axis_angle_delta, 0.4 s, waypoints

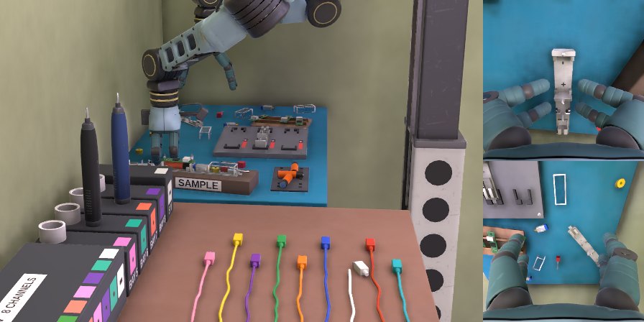R 423 -192 114, 0 0 -100, 100 0 0, 112, tips 19 -66 131, 19 66 131, -19 66 131, -19 -66 131. L 469 137 2, 0 0 -100, -14 99 0, 33, tips 19 25 109, 19 -25 109, -19 -25 109, -19 24 109. Base. Camera 160 1763 526, 9 -95 -30, -100 -9 0

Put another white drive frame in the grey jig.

right position: 0.0 0.0 0.0; thumb: 0.0 0.0 0.0; index: 0.0 0.0 0.0; middle: 0.0 0.0 0.0; ring: 0.0 0.0 0.0
left position: 0.0 -0.1 -0.9; rotation: -0.89 -0.44 -0.14 0.6; gripper: 3.3; thumb: 0.0 0.1 0.0; index: 0.0 -0.1 0.0; middle: 0.0 0.0 0.0; ring: 0.0 0.1 0.0
base: 0.0 0.0 0.0
